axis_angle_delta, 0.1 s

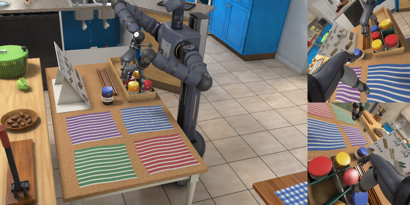R 385 61 145, 0 1 -100, 86 51 0, 74, tips 15 2 124, 24 91 126, 6 91 126, -10 40 66, -21 39 60. L 450 320 213, 0 0 -100, -35 94 0, 96, tips 15 12 123, 21 -106 124, 4 -106 125, -13 -107 122, -28 -104 102. Base. Camera 1034 1752 1035, -37 -77 -52, -91 41 5

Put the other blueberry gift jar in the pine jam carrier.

right position: 3.1 1.4 1.8; rotation: -0.02 -0.02 1.00 1.7; gripper: 8.1; thumb: 0.0 -0.3 0.0; index: 0.0 0.3 0.0; middle: 0.0 0.4 0.0; ring: -0.1 0.0 0.0; little: 0.0 0.0 0.0
left position: 0.0 0.0 0.0; thumb: 0.0 0.0 0.0
base: 0.0 0.0 0.0
